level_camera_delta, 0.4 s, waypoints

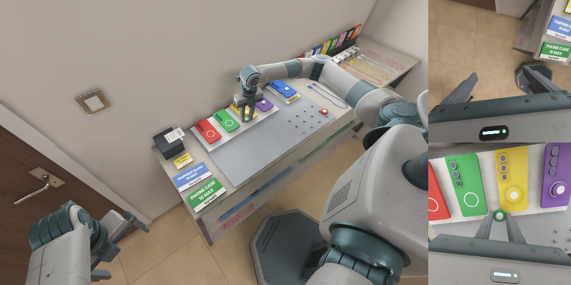R 120 792 699, 1 100 -1, 94 -1 33, 35. L -282 613 73, 0 100 0, 59 0 81, 128. Base. Camera 866, -5 82 57, 100 6 0

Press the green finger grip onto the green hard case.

R412503499501500501490 L500500500 B500500500
